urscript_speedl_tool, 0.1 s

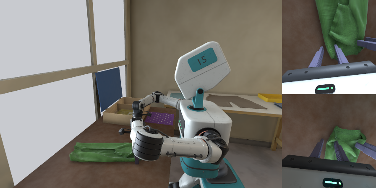R -22 612 936, 0 98 -21, 1 -21 -98, 44. L -21 612 773, 0 98 21, -1 -21 98, 44. Base. Camera 631, 0 27 96, 100 0 0

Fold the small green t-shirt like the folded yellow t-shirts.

speedl(in_tool([0.000, 0.000, 0.000, 0.00, 0.00, 0.00]), a=5) # right
rq_move(178) # right
speedl(in_tool([0.000, 0.000, 0.000, 0.00, 0.00, 0.00]), a=5) # left
rq_move(179) # left
set_base([0.000, 0.000, 0.00])
